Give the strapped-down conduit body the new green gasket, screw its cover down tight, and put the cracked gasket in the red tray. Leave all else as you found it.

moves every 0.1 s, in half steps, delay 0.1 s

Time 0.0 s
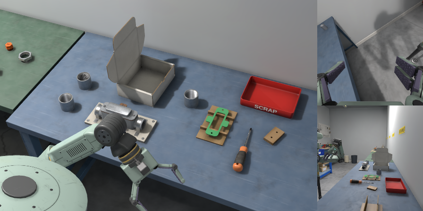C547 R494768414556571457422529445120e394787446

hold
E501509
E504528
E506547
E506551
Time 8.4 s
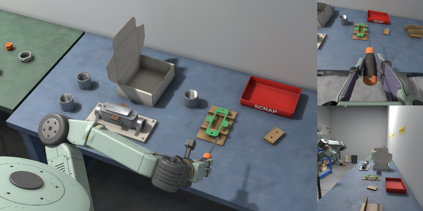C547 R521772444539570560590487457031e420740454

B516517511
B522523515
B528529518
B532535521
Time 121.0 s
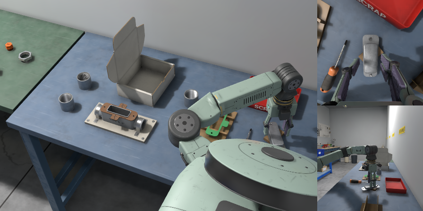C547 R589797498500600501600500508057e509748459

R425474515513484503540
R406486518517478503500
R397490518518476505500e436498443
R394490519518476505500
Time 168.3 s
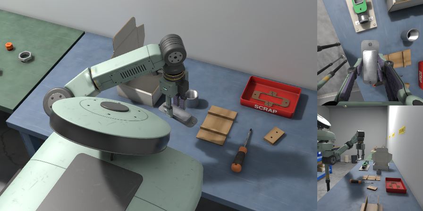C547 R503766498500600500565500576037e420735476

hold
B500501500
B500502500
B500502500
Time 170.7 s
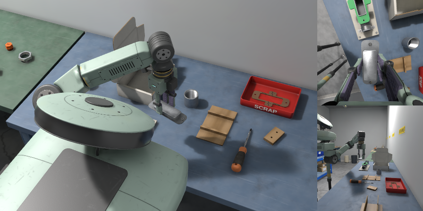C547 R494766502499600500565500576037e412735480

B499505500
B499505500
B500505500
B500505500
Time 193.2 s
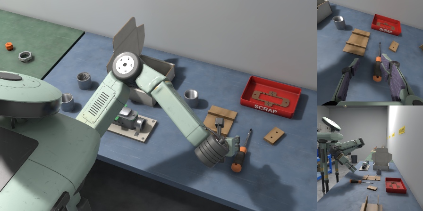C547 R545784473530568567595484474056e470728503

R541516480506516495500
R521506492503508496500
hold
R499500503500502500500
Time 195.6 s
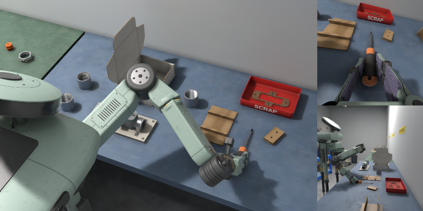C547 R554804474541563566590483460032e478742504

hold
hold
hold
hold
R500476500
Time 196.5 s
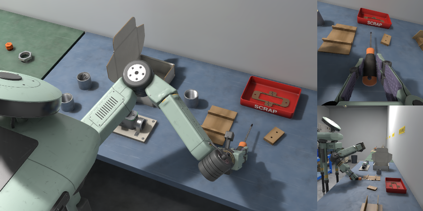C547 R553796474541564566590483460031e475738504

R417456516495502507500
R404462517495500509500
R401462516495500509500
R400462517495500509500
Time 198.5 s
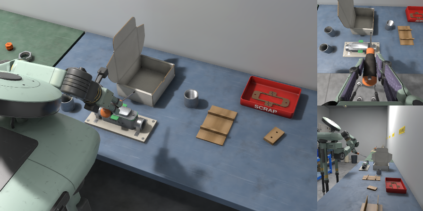C547 R451753491523585547591499458031e364733505

R493496503
hold
R500500500
hold
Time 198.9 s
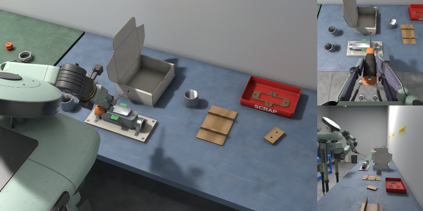C547 R448752492521586546591500458031e360733501

hold
hold
R500504500489500505500e494492487
R498508496475500512500e490482478
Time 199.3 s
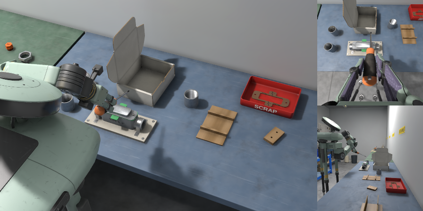C547 R448752492521587545591500457031e360733501

R497512495461500516500e505482491
R499514494454500520500
R500518496453500523500
R500522496459500520500
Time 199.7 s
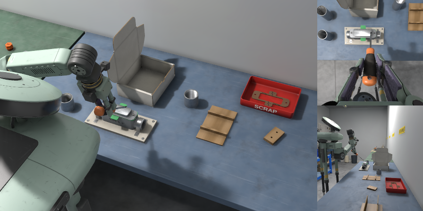C547 R448756491505599512591500458031e362730501

R501538502475500512500
R505550511
R512536525
R520514541500500500500
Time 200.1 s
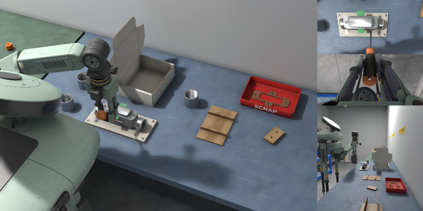C547 R449764492500600501591500458031e364732504

R523492549
R524482555
R524480555505500497500
R526482554
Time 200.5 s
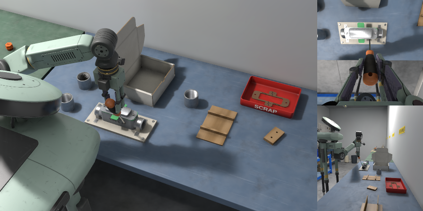C547 R454762505500600499591500457032e369732509

R523488549
R519494540e521504516
R511496523e512506512
Re504502503
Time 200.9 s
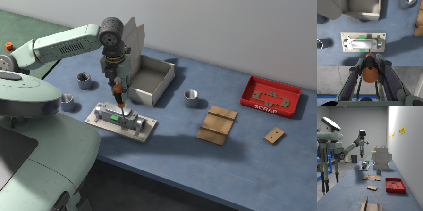C547 R458760513499600500591500457031e374731512

hold
hold
R507482497
R514464493
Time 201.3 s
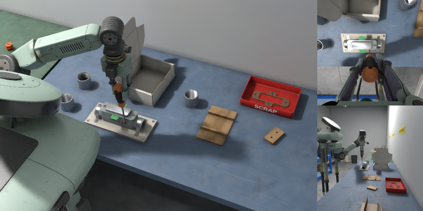C547 R458759513500600500591500458031e374731512

R519454489
R522452490
R520464506
R517484521
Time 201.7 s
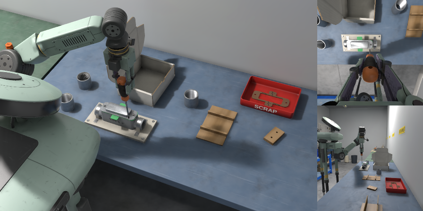C547 R463750511501600501590500457031e379726511

R513498527
R510502526
R507502514
hold
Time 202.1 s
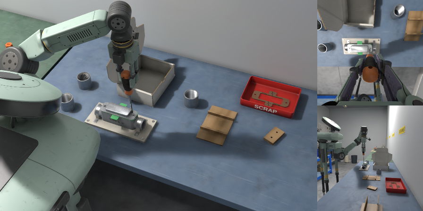C547 R465749517500600501591500458031e382725512

R500500500500500500500
hold
R500500500498500501500
hold
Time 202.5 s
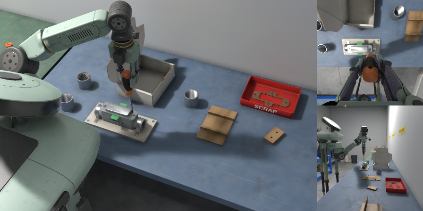C547 R466749517500600501591500457031e383725512

hold
R502504499
R502508499
R502514499
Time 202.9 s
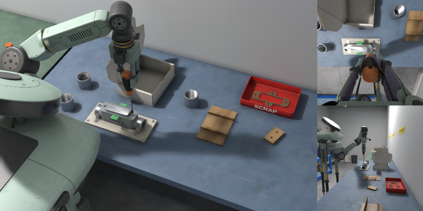C547 R466750517500600500590500457031e383725512

R500516500500508500500
R500510500500548500500
R499506498498590501500e517546536
R499506498498610501500e514532524
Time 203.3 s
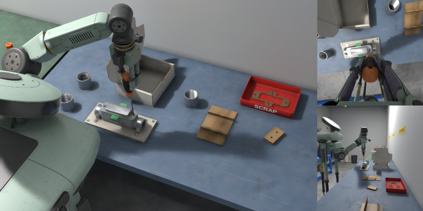C547 R466751516500600501570500428031e385730517

R497506499498610501500e502514508
R497506499498614501500e499506503
R497506499498616501500e498504501
R497506499498612501500e497502499
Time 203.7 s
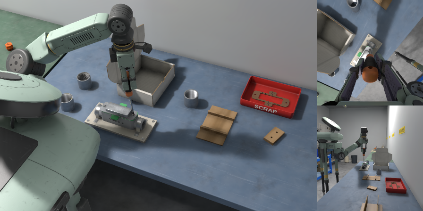C547 R466751516501600501503501400031e385732518

R498506501498612501500e496496495
R498506501498612501500e496496497
R498506501499614503500e497500499
R498506501499614503500e501504502
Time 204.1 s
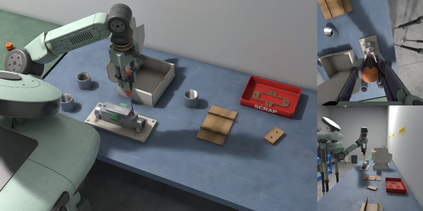C547 R465751516501600500427501431031e384731517

R496506502498614501500e500508504
R497506504498616501500e500506504
R499506503501612502500e502504504
R501506502501614502500e503500501
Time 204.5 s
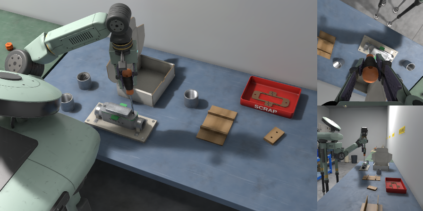C547 R465751517501600500401501511031e384732517

R501506502501612502500e502498499
R501506502501612502500e502498499
R501506502501606502500e507512510
R501506502501568502500
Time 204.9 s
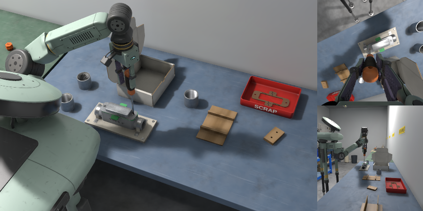C547 R465751517501600500441500581031e384732518

R500506500501526502500
R498506501
hold
hold
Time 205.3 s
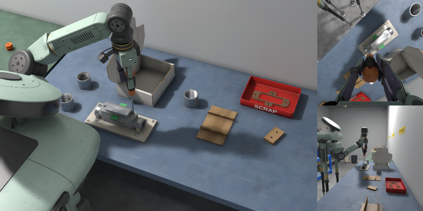C547 R465751517501600500459500591031e386734519

R500500500
R500496500501492502500e498486492
R498494501501452502500e485464474
R497496499500408500500
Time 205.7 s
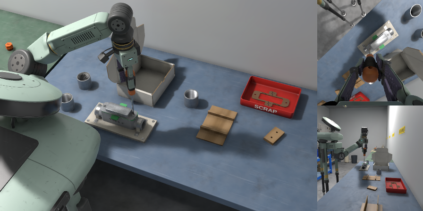C547 R465751517500600500445500584031e384731517

R496498497500390500500
R499498498500388500500e485460465
R501500497498388501500e497482484
R501500497498388501500e501496497
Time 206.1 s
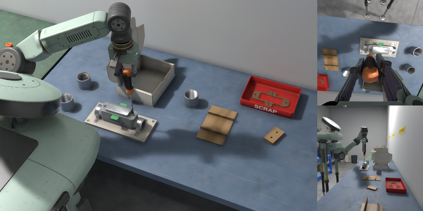C547 R465751517500600500403500525031e381723510

R499500498500386500500e502502504
R499500498500386500500e502502504
R502500499500388500500e503500501
R502500499500388500500e504498498
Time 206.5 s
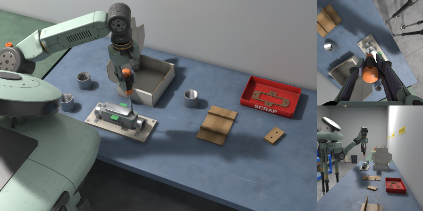C547 R465751516500600500418500442031e381723510

R502500499500386500500e504502503
R502498499498386501500e504502505
R502500499498386501500e503498501
R503500501501388502500e504502503
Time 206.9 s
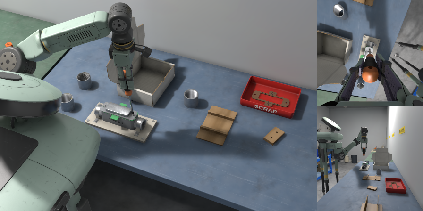C547 R466751516500600500491500400031e381723510

R500500500501386502500e504502503
R501500502500388500500e499498498
R501500502500384500500e497494495
R501500502500386500500e501500502
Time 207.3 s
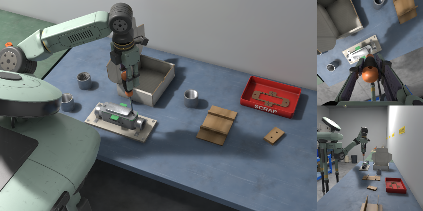C547 R466751516500600500569500428031e382723510

R501500502500384500500e502502504
R501500502500386500500e502500499
R501498502500386500500e501498497
R499500503500396500500e502504504
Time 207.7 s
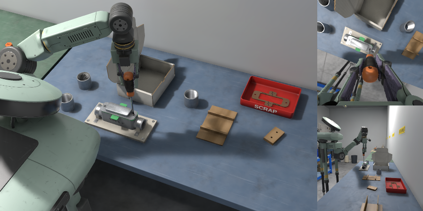C547 R466751517500600500600500507031e382722510

R498504501498434501500e502508508
R500510500498486501500
R501508497500544500500
R501506497500590500500e514540533
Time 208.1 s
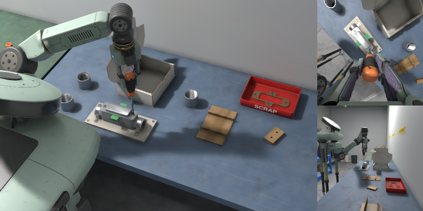C547 R466752517500600500592500539031e382724511

R500506500498610501500
R500506500498616501500e512534525
R499506498498618501500e503512507
R498506496500616500500e497502499
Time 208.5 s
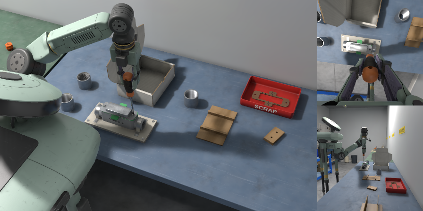C547 R466752517500600500587500451031e385732518

R498506496500618500500e496502500
R497506499498618501500e498502501
R498506501498618501500e499504503
R497506499498616501500e496498497
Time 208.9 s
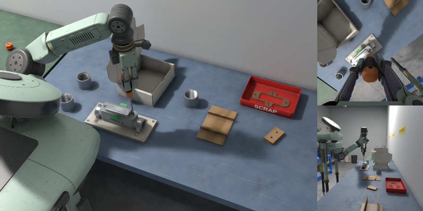C547 R466752516501600501529500404031e385732518

R497506499499616503500e496496495
R497506499499616503500e500502500
R498506501499618503500e502506504
R498506501499616503500e502506504
